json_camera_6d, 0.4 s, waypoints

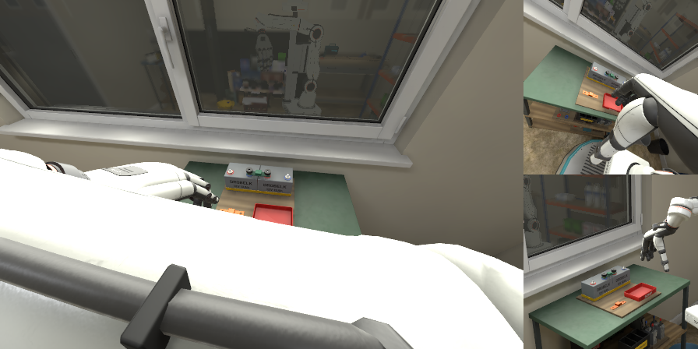R -188 101 358, 0 73 68, 41 -62 66, 134, tips 21 -15 175, 28 148 177, 6 131 177, -18 140 174, -40 145 147. Camera 644, 0 -73 -68
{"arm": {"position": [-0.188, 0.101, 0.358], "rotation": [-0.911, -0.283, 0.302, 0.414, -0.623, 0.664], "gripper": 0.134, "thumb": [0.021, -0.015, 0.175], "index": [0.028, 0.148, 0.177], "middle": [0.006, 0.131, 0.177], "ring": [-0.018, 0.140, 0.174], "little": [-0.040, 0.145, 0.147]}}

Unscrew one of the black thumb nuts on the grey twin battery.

{"arm": {"position": [-0.188, 0.101, 0.358], "rotation": [-0.911, -0.283, 0.301, 0.413, -0.623, 0.664], "gripper": 0.097, "thumb": [0.021, -0.015, 0.175], "index": [0.022, 0.148, 0.176], "middle": [0.009, 0.062, 0.112], "ring": [-0.015, 0.056, 0.095], "little": [-0.030, 0.055, 0.090]}}
